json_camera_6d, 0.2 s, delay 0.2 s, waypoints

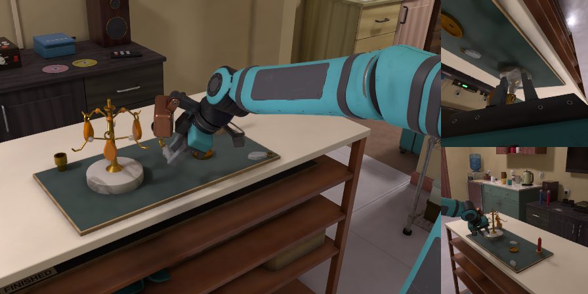R -104 16 1055, -57 55 61, 4 76 -65, 29. Camera 615, 3 -88 -47
{"arm": {"position": [-0.104, 0.016, 1.055], "rotation": [0.819, 0.351, 0.454, 0.039, 0.755, -0.654], "gripper": 0.029}}

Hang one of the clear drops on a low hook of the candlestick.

{"arm": {"position": [-0.127, 0.025, 1.045], "rotation": [0.764, 0.518, 0.384, -0.174, 0.739, -0.651], "gripper": 0.025}}
